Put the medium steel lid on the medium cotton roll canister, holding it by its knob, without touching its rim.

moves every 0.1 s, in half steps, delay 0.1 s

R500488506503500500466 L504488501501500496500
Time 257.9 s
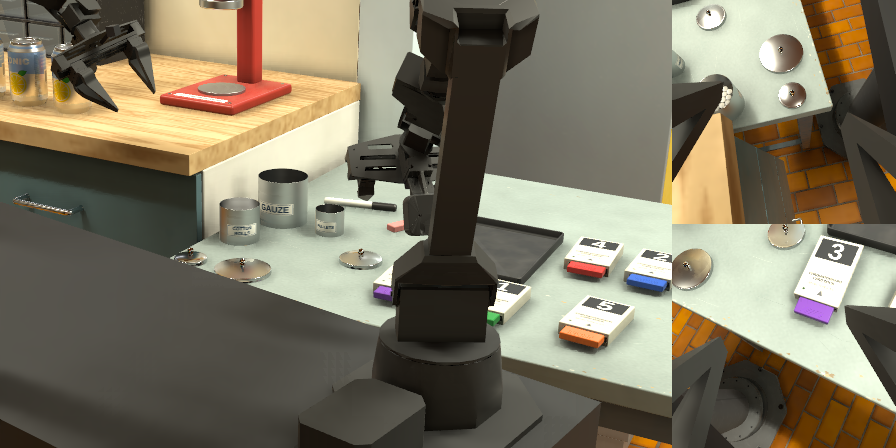C519 R520610595488571569599501516066 L426599666557572461426525438066

R498490513503492492500
R495490524502480479500
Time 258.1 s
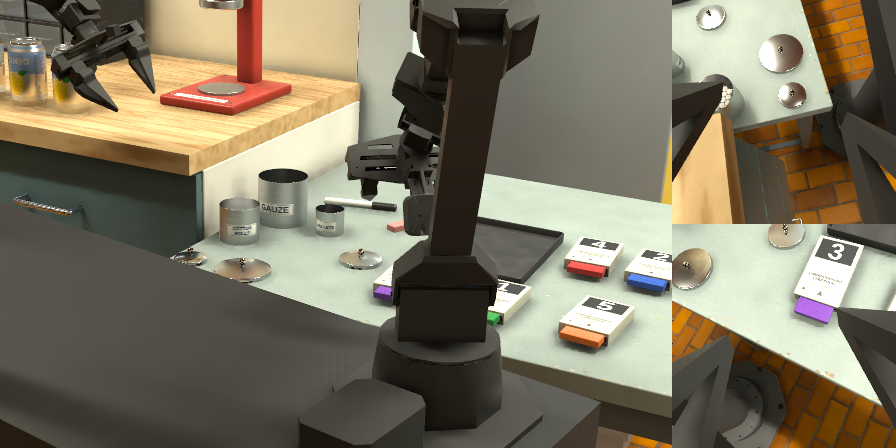C519 R520610595488572569599500517032 L426599666557572461426525438066

R489492544502462459500
R482494559501442441500
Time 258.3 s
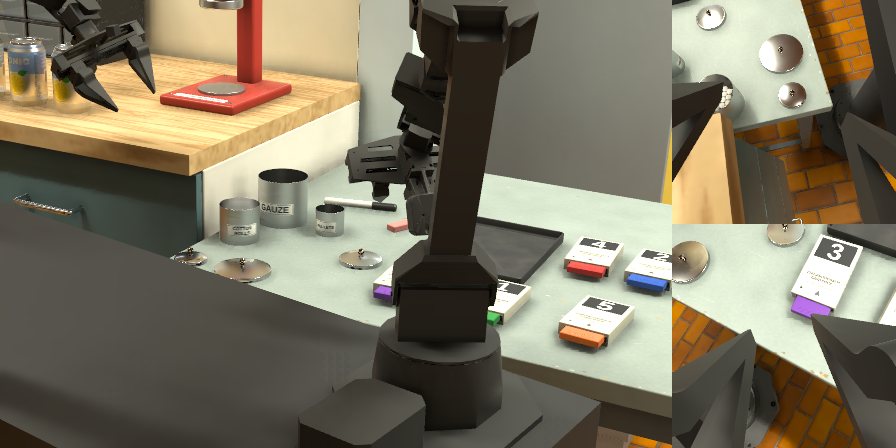C519 R520611596489573568598495521032 L426599666557572461426525438066

R476500573501428426500
R473504584500420419500
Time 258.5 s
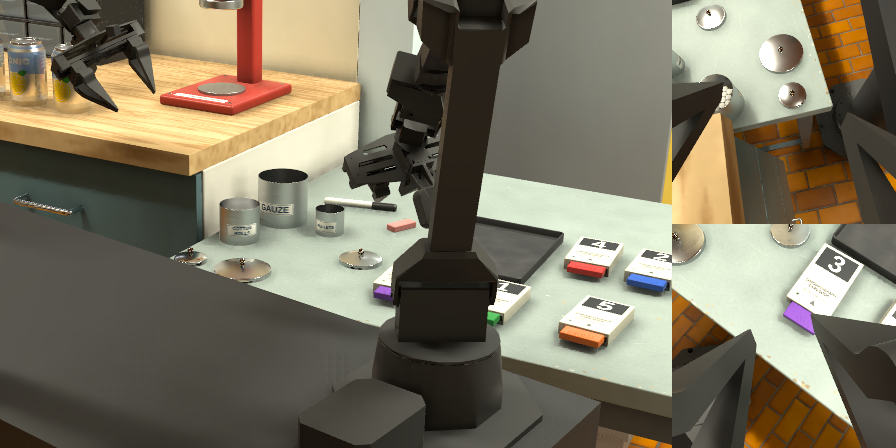C519 R519611600490575565591480537032 L426599666557572461426525438066

R473506593500418417500
R473508599499416415500
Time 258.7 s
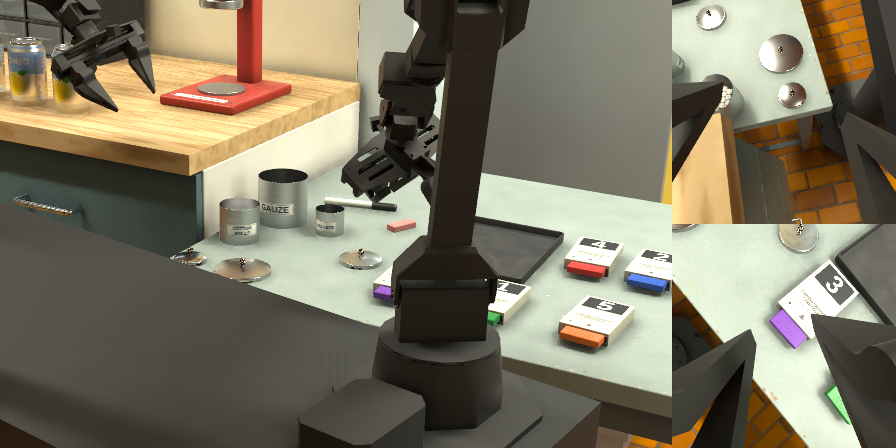C519 R517613608494579562568458560032 L426599666557572461426525438066

R474510600500416417500
R476514601499416418500
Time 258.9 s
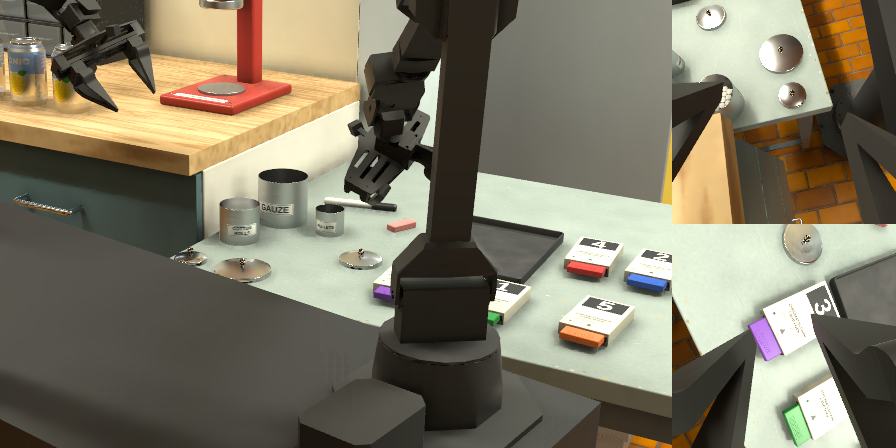C519 R515615615499581559541446574032 L426599666557572461426525438066

R476516601499418418500
R476518601499418418500
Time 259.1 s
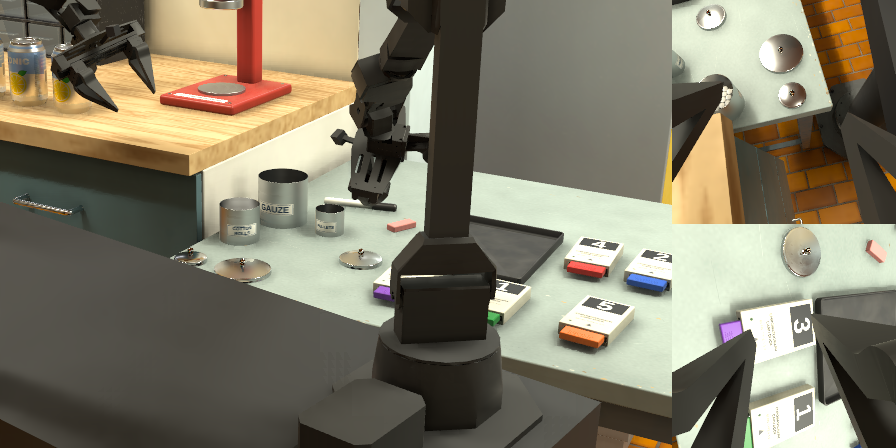C519 R514617620502581558518442580032 L426599666557572461426525438066

R477520600499418418500
R480524597499416418500
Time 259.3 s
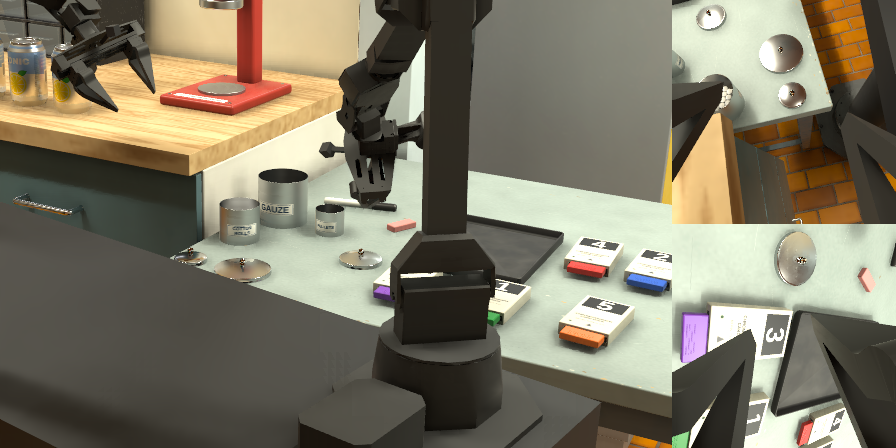C519 R513620627508581558486444581032 L426599666557572461426525438066

R484530593499418418500
R487534590499418421500
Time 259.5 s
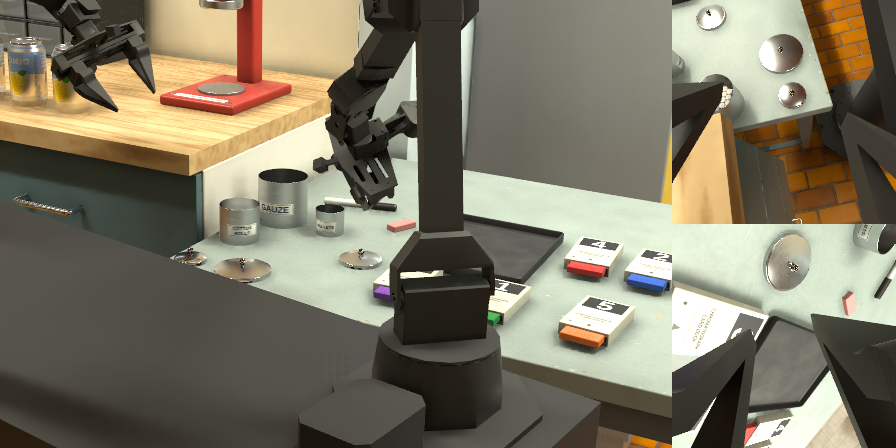C519 R512625636514580559448455573032 L426599666557572461426525438066

R487536585500424425500
R489536575501432432500
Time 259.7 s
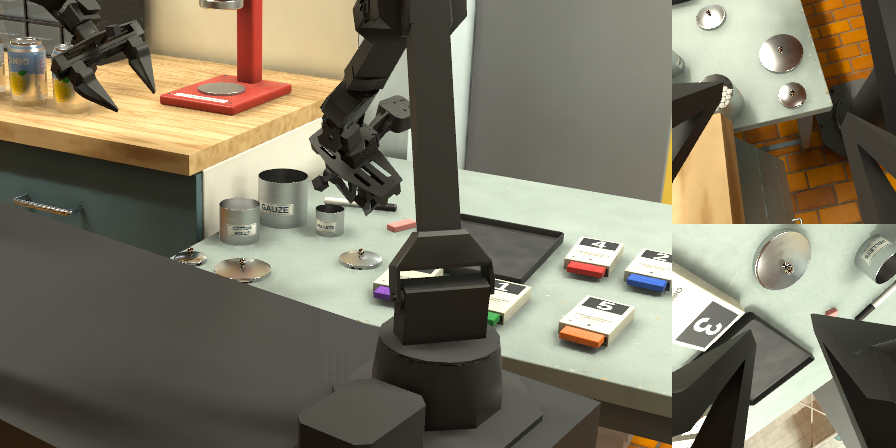C519 R512629642518578560425471559032 L426599666557572461426525438066

R490532562502444445500
R491526551504454455500
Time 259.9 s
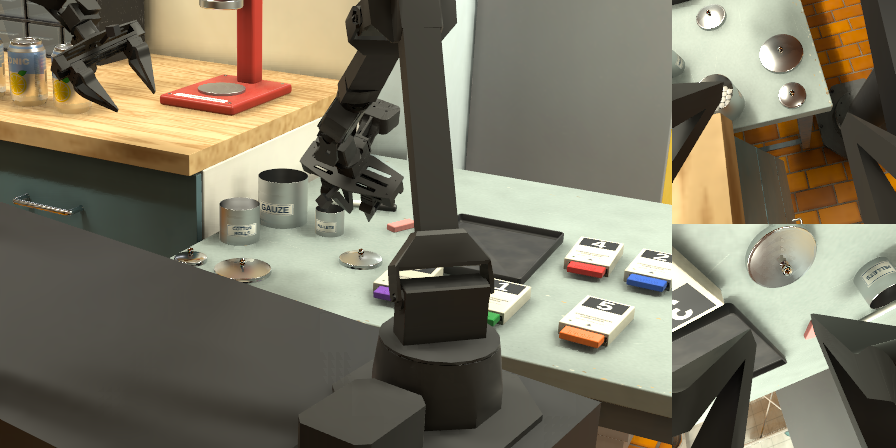C519 R512634646521575563413485546032 L426599666557572461426525438066

R492518541503466466500
R492508532505476479500
